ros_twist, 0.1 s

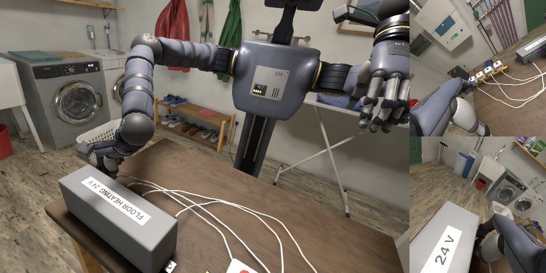R 604 -343 53, 9 -4 -100, -29 -96 1, 5, tips 14 34 124, 25 54 127, 7 53 126, -10 43 56, -22 42 51. L 453 196 342, 0 0 -100, -100 0 0, 96, tips 15 12 123, 21 -106 124, 4 -106 125, -13 -107 122, -28 -104 102. Base. Camera 910 25 459, -83 -27 -50, -36 92 11

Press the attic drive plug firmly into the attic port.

right_twist: {linear: {x: 0.013, y: 0.003, z: 0.000}, angular: {x: 0.00, y: 0.00, z: -0.05}}
right_gripper: {position: 0.000}
right_thumb: {thumb_x: 0.000, thumb_y: 0.000, thumb_z: 0.000}
right_index: {index_x: 0.000, index_y: 0.000, index_z: 0.000}
right_middle: {middle_x: 0.000, middle_y: 0.000, middle_z: 0.000}
right_ring: {ring_x: 0.000, ring_y: 0.000, ring_z: 0.000}
right_little: {little_x: 0.000, little_y: 0.000, little_z: 0.000}
left_twist: {linear: {x: 0.000, y: 0.000, z: 0.000}, angular: {x: 0.00, y: 0.00, z: 0.00}}
left_gripper: {position: 0.096}
left_thumb: {thumb_x: 0.000, thumb_y: 0.000, thumb_z: 0.000}
left_index: {index_x: 0.000, index_y: 0.000, index_z: 0.000}
left_middle: {middle_x: 0.000, middle_y: 0.000, middle_z: 0.000}
left_ring: {ring_x: 0.000, ring_y: 0.000, ring_z: 0.000}
left_little: {little_x: 0.000, little_y: 0.000, little_z: 0.000}
cmd_vel: {linear: {x: 0.000, y: 0.000}, angular: {z: 0.00}}
